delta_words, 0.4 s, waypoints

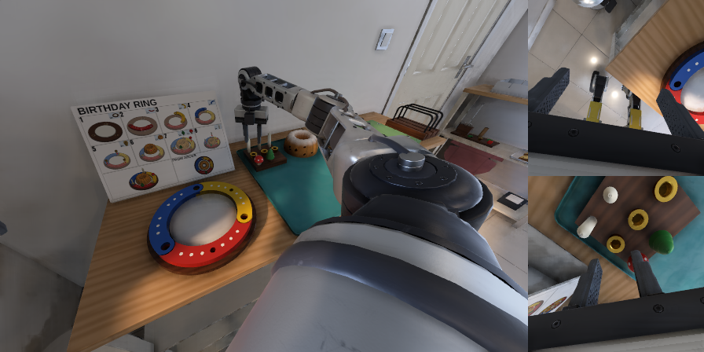R -43 328 611, 0 100 0, 99 0 -16, 38. L -399 204 89, 0 100 0, 58 0 81, 110. Base. Head -54 40. Camera 439, 0 64 77, 100 0 0

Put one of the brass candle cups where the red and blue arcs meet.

R down 64 tipaway 0 L right 0 B500500500
